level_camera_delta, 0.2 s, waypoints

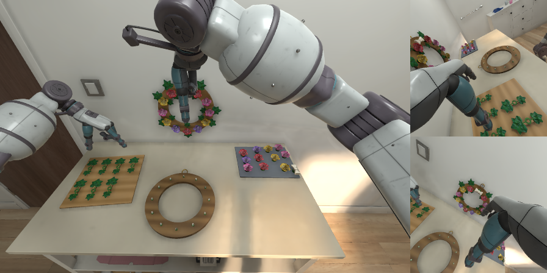R -50 230 451, 0 100 0, 0 0 100, 85, tips 21 -14 152, 22 129 153, 8 54 93. L -421 482 551, 2 100 -9, -99 1 -10, 86, tips 21 14 152, 22 -129 153, 8 -55 93. Base. Head 0 38. Camera 671, 0 62 79, 100 0 0

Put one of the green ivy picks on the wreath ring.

R500501500500500500500t500500500i500500500m500500501 L517508520504514500499t500500500i500500500m500501500 B500500500
